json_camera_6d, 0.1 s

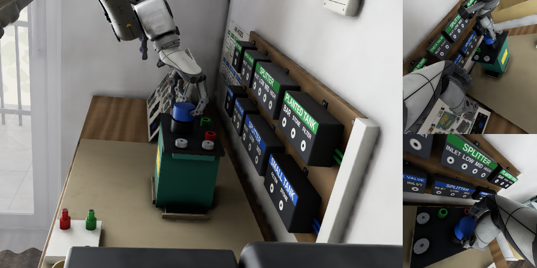R -41 -69 1010, -15 90 41, 85 33 -42, 49, tips 13 17 134, 25 82 136, 7 82 136, -11 46 60. L -147 -229 1222, -22 87 43, -86 -38 33, 44, tips 14 -21 134, 26 -81 136, 6 -80 135, -11 -44 71. Base. Camera 623, 14 -90 -40
{"right": {"position": [-0.041, -0.069, 1.010], "rotation": [0.514, -0.284, 0.809, 0.846, 0.327, -0.422], "gripper": 0.049, "thumb": [0.013, 0.017, 0.134], "index": [0.025, 0.082, 0.136], "middle": [0.007, 0.082, 0.136], "ring": [-0.011, 0.046, 0.060]}, "left": {"position": [-0.147, -0.229, 1.222], "rotation": [-0.453, 0.301, -0.839, -0.864, -0.380, 0.330], "gripper": 0.044, "thumb": [0.014, -0.021, 0.134], "index": [0.026, -0.081, 0.136], "middle": [0.006, -0.080, 0.135], "ring": [-0.011, -0.044, 0.071]}, "base": [0.000, 0.000, 0.000]}

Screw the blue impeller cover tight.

{"right": {"position": [-0.041, -0.071, 1.011], "rotation": [0.769, -0.152, 0.620, 0.622, 0.398, -0.674], "gripper": 0.034, "thumb": [0.014, 0.029, 0.132], "index": [0.025, 0.076, 0.135], "middle": [0.007, 0.075, 0.134], "ring": [-0.011, 0.045, 0.061]}, "left": {"position": [-0.147, -0.229, 1.222], "rotation": [-0.453, 0.300, -0.839, -0.864, -0.380, 0.331], "gripper": 0.044, "thumb": [0.013, -0.020, 0.134], "index": [0.026, -0.081, 0.136], "middle": [0.006, -0.080, 0.135], "ring": [-0.011, -0.044, 0.071]}, "base": [0.000, 0.000, 0.000]}
